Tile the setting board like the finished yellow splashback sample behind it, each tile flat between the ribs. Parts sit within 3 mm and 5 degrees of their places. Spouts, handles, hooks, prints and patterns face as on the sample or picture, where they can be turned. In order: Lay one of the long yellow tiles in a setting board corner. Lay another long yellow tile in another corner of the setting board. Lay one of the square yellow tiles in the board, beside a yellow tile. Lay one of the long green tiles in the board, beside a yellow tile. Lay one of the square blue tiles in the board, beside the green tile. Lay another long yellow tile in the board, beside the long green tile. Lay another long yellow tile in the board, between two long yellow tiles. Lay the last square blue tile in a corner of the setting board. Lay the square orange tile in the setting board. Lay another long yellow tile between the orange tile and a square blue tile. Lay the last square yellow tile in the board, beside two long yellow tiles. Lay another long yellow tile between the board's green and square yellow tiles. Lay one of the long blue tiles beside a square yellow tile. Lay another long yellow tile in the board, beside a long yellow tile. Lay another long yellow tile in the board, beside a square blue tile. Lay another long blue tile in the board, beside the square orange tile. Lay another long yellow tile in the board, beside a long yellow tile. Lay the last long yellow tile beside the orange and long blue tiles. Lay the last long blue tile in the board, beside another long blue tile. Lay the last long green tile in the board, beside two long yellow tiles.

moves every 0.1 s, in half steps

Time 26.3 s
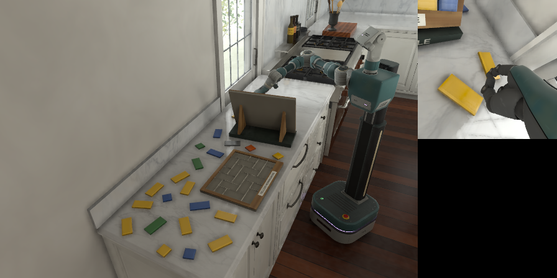C533 R574759741500600500400500493000t533578594i529609621m505541564r490537559l478538555e665699792

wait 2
Rt500498502
Rt498485515i496500501m500500502
Rt493453531i491498502m500501505r500501501
Rt488427527i491496502m501502507r500502505l500500501
Rt486433513i492496502m501501506r500501505l500501504
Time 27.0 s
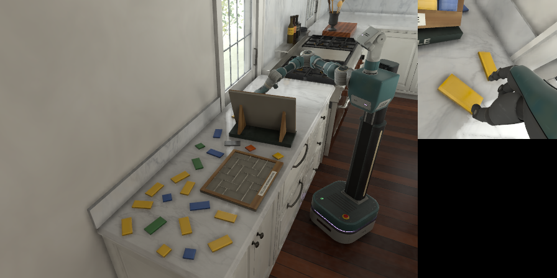C533 R574759741500600500400500493039t524521627i519607623m506542570r490539562l478538556e665699792

Rt488454499i495498501m500502505l501501504
Rt493478496m500502504r500501503l501501503
hold
Rr500501501
R500502496500502500500t500508501i500495502
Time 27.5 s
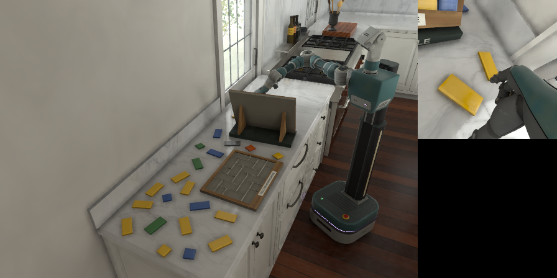C533 R574759741500600500400500493071t515489623i516606624m506544574r490540566l479539559e665699792

R494506488500504500500t500511501i500489502
R489514480500508500500t500511500i500489501
R485520472500512500500t500509498i499488497
R485520472500512500500t500510492i499489491
R487516476502510500500t500511486i500490489
